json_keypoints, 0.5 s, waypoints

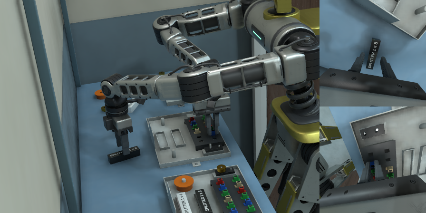R 260 -15 37, 0 0 -100, 100 0 0, 12. L 550 3 44, 0 0 -100, -23 97 0, 46. Base. Camera 579 1427 897, -10 -88 -46, -98 16 -10
{"right": {"points": [259.4, -14.9, 157.4, 244.0, -15.2, 37.3, 275.7, -15.2, 37.5]}, "left": {"points": [549.9, 3.5, 163.6, 542.2, 35.2, 43.5, 557.7, -29.0, 43.7]}, "base": [0.0, 0.0, 0.000]}

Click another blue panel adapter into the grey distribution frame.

{"right": {"points": [259.2, -15.2, 148.7, 245.9, -15.3, 28.7, 273.6, -15.3, 28.8]}, "base": [-0.1, 0.0, 0.000]}
